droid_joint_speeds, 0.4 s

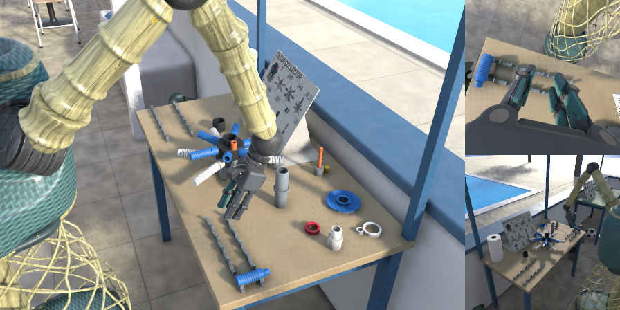R joints 143 23 -14 119 -16 -49 6, 487 -423 940, -45 13 -88, 27 96 1, 36. Torso joints 672. Base. Camera -61 -1192 1775, 48 67 -57, 80 -60 -2

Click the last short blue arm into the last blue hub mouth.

[0.07, 0.26, -0.37, -0.12, -0.21, -0.04, -0.27, 0.67, 0.002, 0.000, 0.000, 0.000]
